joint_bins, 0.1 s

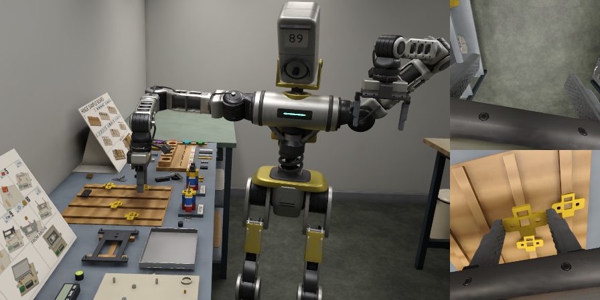R joints 62 93 -67 108 -91 84 -88, 340 -464 86, 1 0 -100, 97 24 1, 54. L joints -9 136 39 110 -39 92 -139, 326 238 351, 0 0 -100, 0 100 0, 110. Torso joints 427. Base. Camera 1494 40 595, -94 -19 -29, -21 98 4

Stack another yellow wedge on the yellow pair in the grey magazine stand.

131 126 133 140 130 136 143 102 128 128 128 128 128 128 128 255 128 128 128 128
